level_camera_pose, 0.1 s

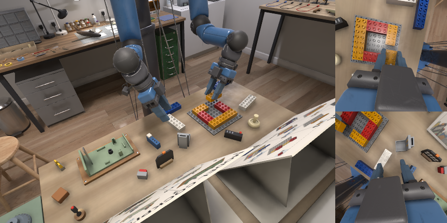R -41 430 487, 44 89 -6, -13 0 -99, 50. L 148 466 624, -41 87 -27, -56 0 83, 30. Base. Camera 530, -5 66 75, 100 8 0
R490607372544589494487500401050 L537616406459587473444500583030 B500500500

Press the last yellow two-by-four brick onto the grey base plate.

L535620405459587472443500582020
